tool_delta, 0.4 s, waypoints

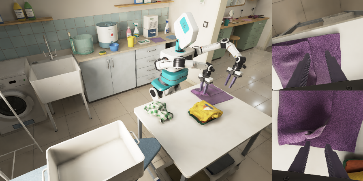R 605 873 1214, 5 100 2, 39 0 -92, 38. L 853 848 1263, -16 98 -7, 40 0 -92, 39. Base. Camera 952, -1 57 82, 100 3 0

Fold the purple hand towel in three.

R509494502502502500489 L502512502500501500503 B500500500
